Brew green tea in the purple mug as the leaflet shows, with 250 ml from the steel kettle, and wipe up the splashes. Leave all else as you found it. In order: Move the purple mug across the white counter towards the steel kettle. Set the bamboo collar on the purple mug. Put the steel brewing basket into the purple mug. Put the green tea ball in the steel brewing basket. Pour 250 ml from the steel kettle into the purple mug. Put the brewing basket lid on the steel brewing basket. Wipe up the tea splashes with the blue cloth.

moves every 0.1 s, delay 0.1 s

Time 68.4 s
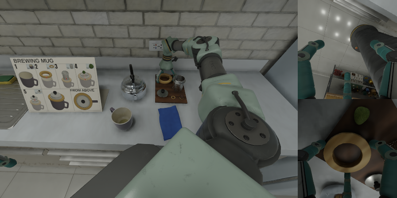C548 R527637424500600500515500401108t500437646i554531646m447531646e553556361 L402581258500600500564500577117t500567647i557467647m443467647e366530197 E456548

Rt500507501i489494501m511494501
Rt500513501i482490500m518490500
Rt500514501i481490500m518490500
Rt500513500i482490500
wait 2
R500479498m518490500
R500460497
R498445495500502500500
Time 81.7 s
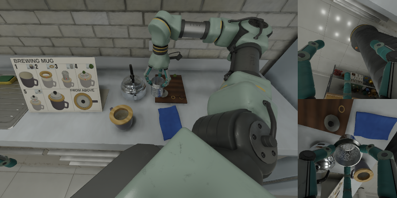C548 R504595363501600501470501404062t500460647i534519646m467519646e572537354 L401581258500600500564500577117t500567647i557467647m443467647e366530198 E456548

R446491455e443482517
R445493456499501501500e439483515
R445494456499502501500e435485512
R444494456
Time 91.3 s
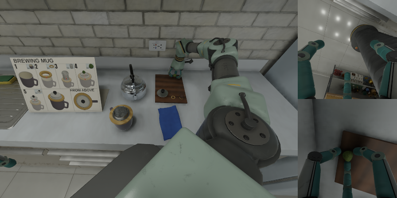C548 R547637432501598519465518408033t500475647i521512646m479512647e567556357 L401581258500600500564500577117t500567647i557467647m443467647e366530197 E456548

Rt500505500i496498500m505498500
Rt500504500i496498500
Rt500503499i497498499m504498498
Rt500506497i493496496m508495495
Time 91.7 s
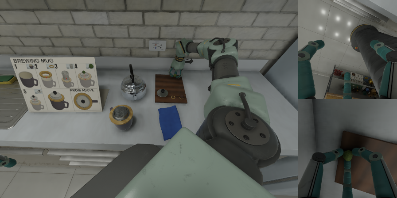C548 R547637432501598519465518408024t500481647i518511647m483510648e567556357 L401581258500600500564500577117t500567647i557467647m443467647e366530197 E456548

Rt500509495i489494494m511493493
hold
Rm510494495
hold
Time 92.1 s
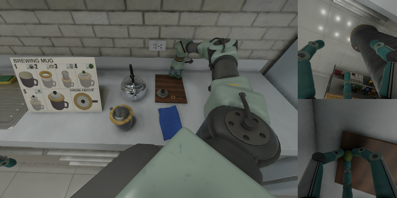C548 R547637432501598519465518408021t500482646i517510646m485509646e567556357 L401581258500600500564500577117t500567647i557467647m443467647e366530197 E456548

hold
hold
R493484491
R486471482499501500500
R475465468498502500500
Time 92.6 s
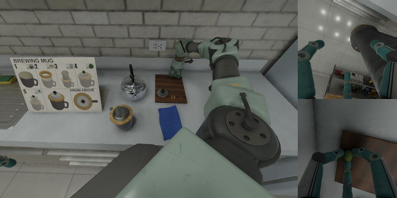C548 R545634430501598519464518408021t500482646i517510646m485509646e570554356 L401581258500600500564500577117t500567647i557467647m443467647e366530197 E456548

R468470458498503500500
R462477451498504500500
R460481449497504501500e509490495
R459483448497504501500e503489498
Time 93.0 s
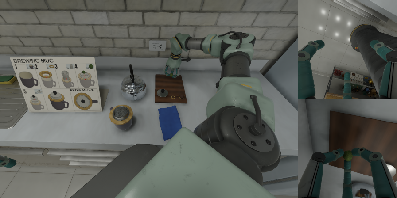C548 R535626418501599517461516409021t500482646i517510646m485509646e575550354 L401581258500600500564500577117t500567647i557467647m443467647e366530197 E456548

R458484447496504501500e499490500
R458484446497504500500
R458484446496504500500
R457484446497504501500
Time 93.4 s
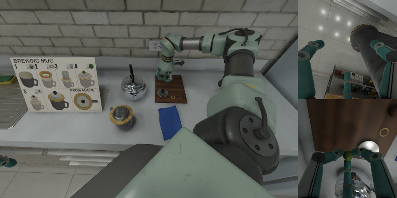C548 R521621401501599514457513411021t500482646i517510646m485509646e577547353 L401581258500600500564500577117t500567647i557467647m443467647e366530197 E456548

R457485446496504501500
R457485446497504501500i489495495m509494496
R457485446496504501500
R457486446497504501500e468489512
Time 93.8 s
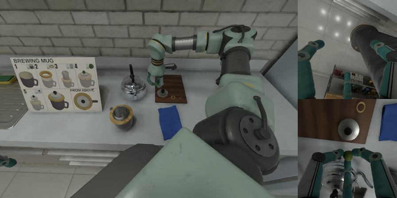C548 R505616381501599510452509413021t500482646i517510646m484509646e571544355 L401581258500600500564500577117t500567647i557467647m443467647e366530197 E456548

R457486447496504501500e465487512
R457486447497504500500
R457486447497504500500
R457486446497504501500
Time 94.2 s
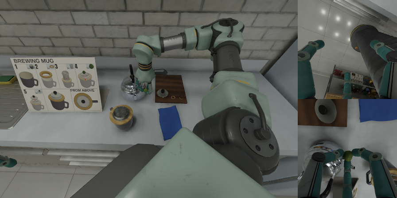C548 R490612364501600507448506415021t500482646i517510646m484509646e559540359 L401581258500600500564500577117t500567647i557467647m443467647e366530197 E456548

R457486447496504501500
R457486447496504501500
R457486447497504501500
R457487446497505501500e443492503
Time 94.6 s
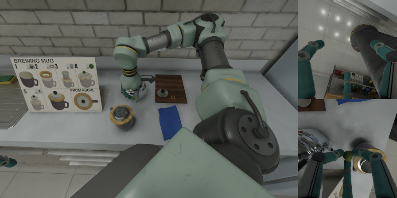C548 R476607346501600503444503417021t500482646i517510646m484509646e543538362 L402581258500600500564500577117t500567647i557467647m443467647e366530197 E456548

R460488449497504501500
R471491464
R486494480
R496497493499501500500
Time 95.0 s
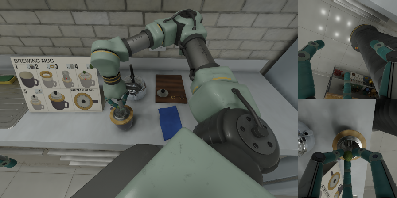C548 R465605333500600501441501419021t500482646i517510646m484509646e528536362 L402581258500600500564500577117t500567647i557467647m443467647e367530198 E456548

hold
hold
hold
hold
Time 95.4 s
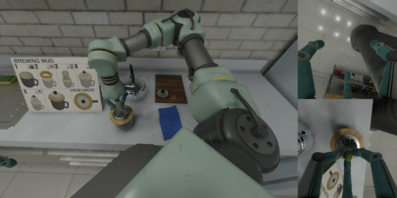C548 R464604333500600500440500420021t500482646i517510646m484509646e527536362 L402581258500600500564500577117t500567647i557467647m443467647e366530197 E456548

hold
R501499500
hold
Rt500507497i489493494
hold
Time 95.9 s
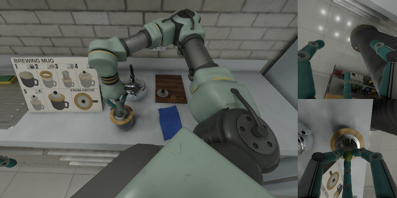C548 R465605333500600500440500420021t500482646i517510646m484509646e528536362 L402581258500600500564500577117t500567647i557467647m443467647e367530197 E456548

R501499500
hold
hold
R501510500
R501520500
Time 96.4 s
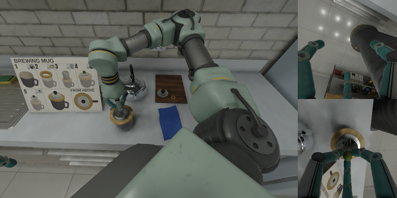C548 R465605333500600500440500420021t500482646i517510646m484509646e528536362 L402581258500600500564500577117t500567647i557467647m443467647e367530197 E456548

R502523500
R501518500t500505498i492495497m508496497
Rt500502499i497498499m503499499
R501504499t500499500i501500500m499500500
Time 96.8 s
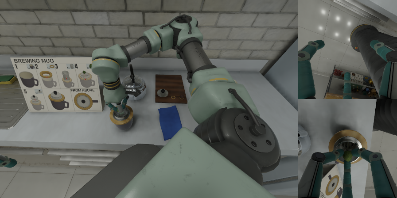C548 R465611333501600500440500420022t500482646i517510646m484509646e527540363 L402581258500600500564500577117t500567647i557467647m443467647e367530197 E456548

Rt500498500i501501500m498501500
Rt500498500i502501500m498501500
hold
Rt500499500m498501500
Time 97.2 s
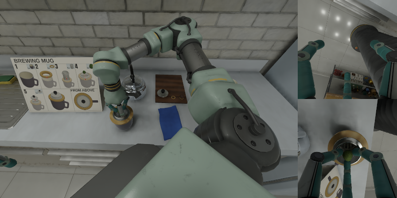C548 R465612333500600500440500420027t500479646i519511646m482510647e527541363 L402581258500600500564500577117t500567647i557467647m443467647e367530197 E456548

Rt500499500
Rt500498500m499501500
hold
hold
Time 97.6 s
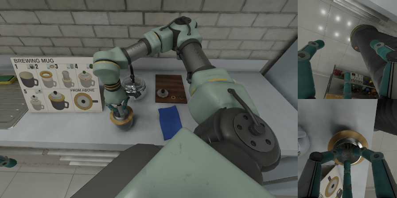C548 R465612333500600500440500420029t500478646i520511646m480511647e527541363 L402581258500600500564500577117t500567647i557467647m443467647e367530197 E456548

hold
hold
hold
hold
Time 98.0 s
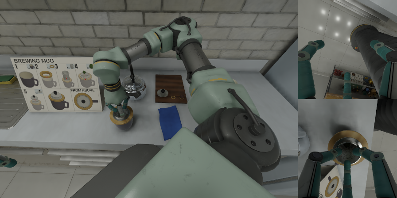C548 R465612333500600500440500420030t500477646i520511646m480511647e527541363 L402581258500600500564500577117t500567647i557467647m443467647e367530197 E456548

hold
hold
R501481499
R501467498
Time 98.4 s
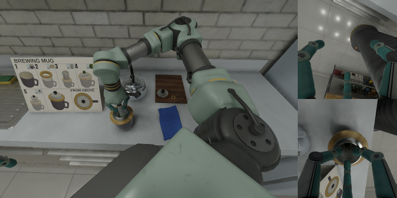C548 R465612333500600500440500420030t500477646i520511646m480511647e527541363 L402581258500600500564500577117t500567647i557467647m443467647e367530197 E456548

R501467498500500501500
hold
R501493499
hold
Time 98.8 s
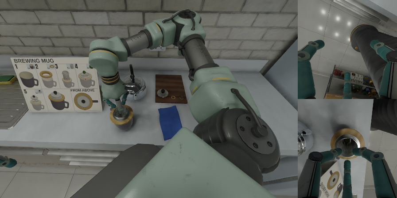C548 R465604333500600500440500420030t500477646i520511646m480511647e528536362 L402581258500600500564500577117t500567647i557467647m443467647e367530198 E456548

hold
hold
B498504499
B492515498
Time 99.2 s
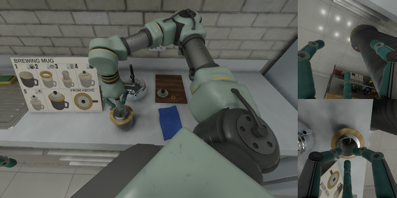C548 R465604333500600500440500420030t500477646i520511646m480511647e528536362 L402581258500600500564500577117t500567647i557467647m443467647e366530197 E456548

B485527496
B481534495
B483531495
B490519497
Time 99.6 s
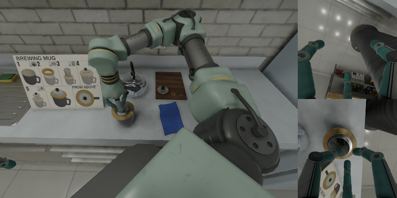C549 R465603332500600500440500420030t500477646i520511646m480511647e527536360 L401581257500600500564500577117t500567647i557467647m443467647e366530194 E456548

hold
hold
hold
hold
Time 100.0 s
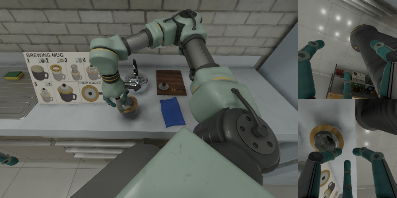C548 R465604335500600500440500420030t500477646i520511646m480511647e530537363 L402581259500600500564500577117t500567647i557467647m443467647e367530200 E456548

hold
hold
hold
hold
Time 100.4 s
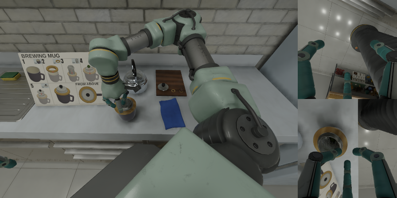C548 R465603333500600500440500420030t500477646i520511646m480511647e528536363 L402581257500600501564500577117t500567647i557467647m443467647e367530197 E456548

hold
hold
hold
hold
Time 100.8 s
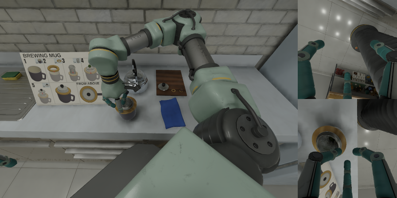C548 R465604333500600500440500420030t500477646i520511646m480511647e528536362 L402581258500600500564500577117t500567647i557467647m443467647e366530197 E456548

R506491514497504505500i501501500m499501500
R512483532494509509500t500499500
R517478548491513513500
R520477552490514514500m499500500
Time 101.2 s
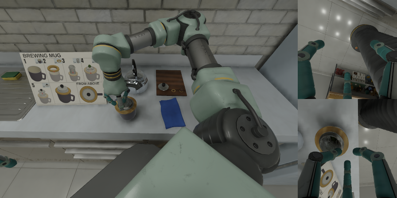C548 R466602337496600497437495422031t500476646i520512646m480512647e535537363 L402581258500600500564500577117t500567647i557467647m443467647e367530198 E456548

R520477553490514515500i501500500 L502499501
R519476552491514514500t500499500m499500500
R518477551491514514500
R517478550491514514500
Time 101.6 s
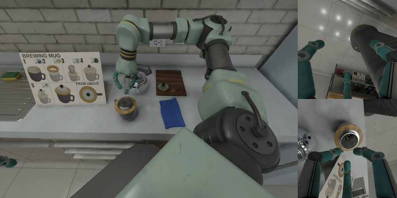C548 R471594354478597488428475435033t500475646i521512646m479512647e554541360 L401581258500600500564500577117t500567647i557467647m443467647e366530197 E456548

R516481551491514515500
R515483551491514515500t500499500i501501500m499501500
R514488552491513514500
R513491553491513514500
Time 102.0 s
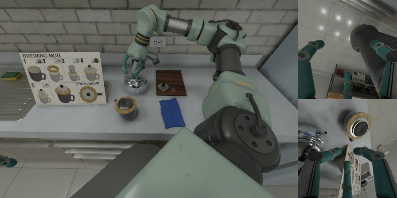C548 R477587374458589482425455453035t500474646i522512646m478513647e567545357 L401581258500600500564500577117t500567647i557467647m443467647e366530197 E456548

R511495553490514514500
R510498554490514515500i501501500
R508503554491514515500
R506507555491514514500t500499500m499501500
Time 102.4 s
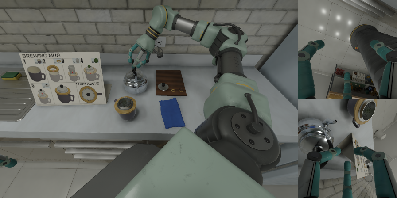C548 R480585392441578480428438471036t500474646i523513646m477513647e567548357 L401581258500600500564500577117t500567647i557467647m443467647e366530197 E456548

R505510555491514514500
R504510552491514513500m499500500
R503507536494510510500
R502502518
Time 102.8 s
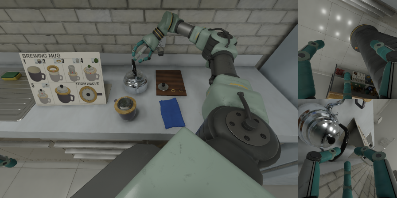C548 R481588409428567482434426487038t500473647i523514646m477514647e561552359 L401581258500600500564500577117t500567647i557467647m443467647e366530197 E456548

R501499504
hold
hold
hold
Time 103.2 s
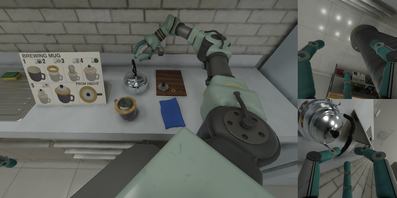C548 R482589414424563483437422492038t500473647i523514646m476513647e559553360 L401581258500600500564500577117t500567647i557467647m443467647e366530197 E456548

hold
hold
R499498498
hold
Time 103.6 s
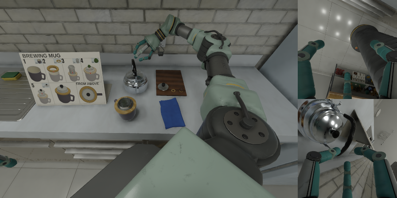C548 R481589414424563484437422492038t500473647i523514646m476513647e559553360 L401581258500600500564500577117t500567647i557467647m443467647e366530197 E456548

hold
R492503494
R484509492500499502500m502499500
R478514491499499505500t500501500i499499500e489510503
R477515492498499509500t500502500e489513502
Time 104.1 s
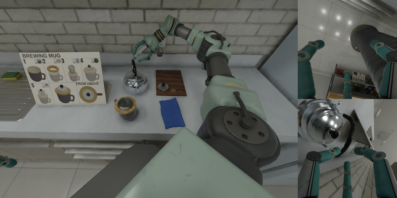C548 R479590413424563483438422492038t500473647i523514646m477513647e558554360 L401581258500600500564500577117t500567647i557467647m443467647e366530197 E456548

R478515493498500511500t500501500m502499500
R480514493498500511500t500503500i498499500m503499500
R482510494500499511500t500501500i499499500
R486505494502499510500t500501500i499499500m502499499
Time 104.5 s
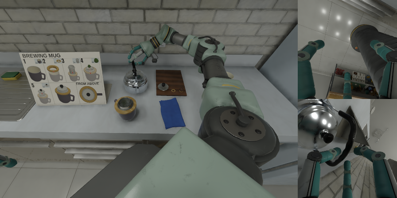C548 R472596411418554481446416493033t500475646i522513646m479512647e556559361 L401581258500600500564500577117t500567647i557467647m443467647e366530197 E456548

R488502495503498510500t500503500i498499500m503498500
R490500494504498509500t500505500i496498500m504497500
R490500495504498509500t500505500i496498500m504498500
R490499495505498509500t500505500i496498500m505497500
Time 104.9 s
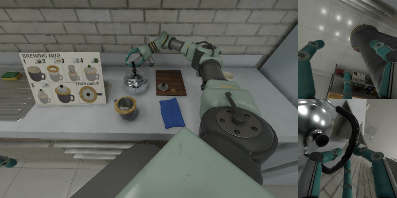C548 R467597410413545481457410490027t500479647i520511646m483510647e555563360 L402581258500600500564500577117t500567647i557467647m443467647e366530197 E456548

R490499495505498509500t500505500i496498500
R491499496505498509500t500505500i496498500m504497500
R491499496504498509500t500505500i496498500m504498500
R491500496504498509500t500505500i496498500m505497500
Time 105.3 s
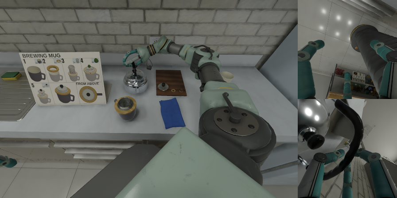C548 R464597409409536481466407484015t500485647i515509647m487507647e554567360 L401581258500600500564500577117t500567647i557467647m443467647e366530197 E456548

R492499495505498509500t500505500i496497500m505497500
R493499494506498509500t500505500i496497500m505497500
R495497493511497510500t500505500i496497500m505497500
R497497493515496510500t500505500i495498500
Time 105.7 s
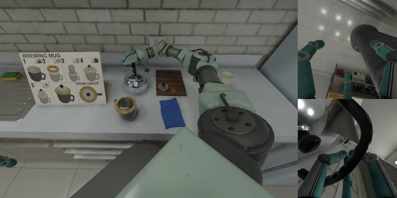C548 R461597408406527480478405477002t500492647i510505647m493504647e553571360 L402581258500600500564500577117t500567647i557467647m443467647e366530197 E456548

R500495493519496510500i495498500m503498499
R501495493520497510500t500502499i496498499m503498498
R502495492520497511500t500504498i497498498m504497497
R502495492519497510500
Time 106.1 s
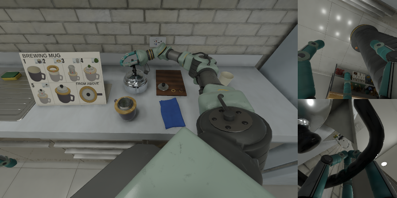C548 R460597406404521481488409460000t500493648i508505648m494504648e555573359 L402581258500600500564500577117t500567647i557467647m443467647e366530197 E456548

R501496494514498507500
hold
hold
hold
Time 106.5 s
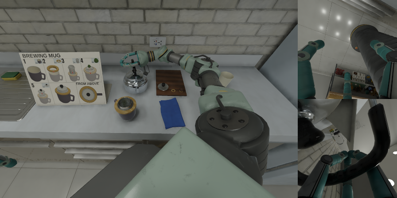C548 R460596405403515482497417444000t500493647i508505647m494504648e557576358 L401581258500600500564500577117t500567647i557467647m443467647e366530197 E456548

hold
hold
hold
R501498497
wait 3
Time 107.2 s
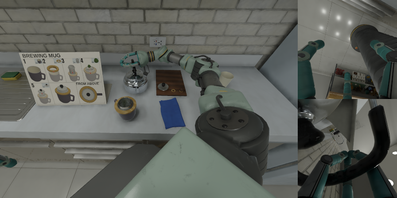C548 R460596405403515482498417444000t500493647i508505647m494504648e557575357 L401581258500600500564500577117t500567647i557467647m443467647e366530197 E456548

Rt500503499
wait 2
Rt500503498
R500498498501499501500
R500497498502499501500
R500497497503499501500m504498498
R500497496504500501500
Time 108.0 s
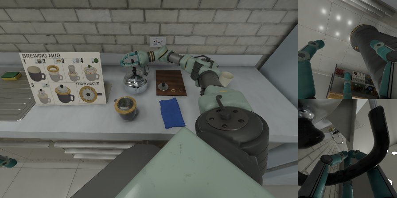C548 R460595405403515481499418443000t500493647i508505647m494504648e557576357 L401581258500600500564500577117t500567647i557467647m443467647e366530197 E456548

R501497494506500501500m505497498
R502495492509499502500
R502494490511499502500
R502493487513499503500
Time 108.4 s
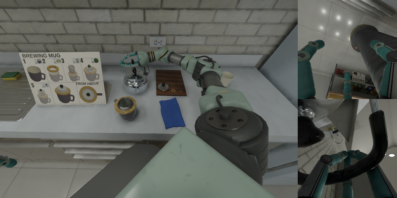C549 R461595403403514482501423436000t500493647i508504647m494504648e560576356 L402581258500600500564500577117t500567647i557467647m443467647e366530197 E456548

R503491485514500503500
R504490482515500503500
R505490480515500503500
R505490479514499502500
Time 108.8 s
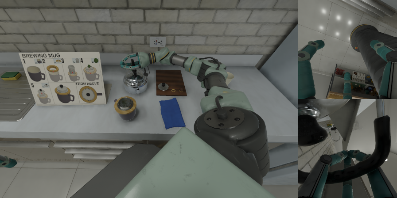C549 R462594399402513483504432426000t500492647i508504647m494504648e564576355 L402581257500600500564500577117t500567647i557467647m443467647e366530197 E456548

R505490478514499502500
R504489479513500501500
R504488479513500501500
R503484480511500501500
